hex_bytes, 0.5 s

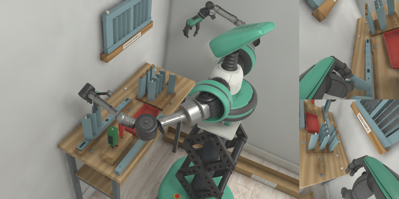R 335 973 1717, 0 100 1, -96 0 -27, 37, tips 14 21 124, 24 73 125, 6 74 126, -10 40 66, -22 39 60. L -218 1074 1091, 3 100 -3, 1 -3 -100, 5, tips 15 -37 124, 21 -58 125, 4 -57 123, -10 -40 67, -22 -39 60. Base. Camera 1291, 4 68 74, 100 -6 0

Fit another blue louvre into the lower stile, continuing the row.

8008008008008008009BB8008008008008008008008008008008008008008008007F28178B58348107C9FFF800800800800800800800800800800800800800800800800800800
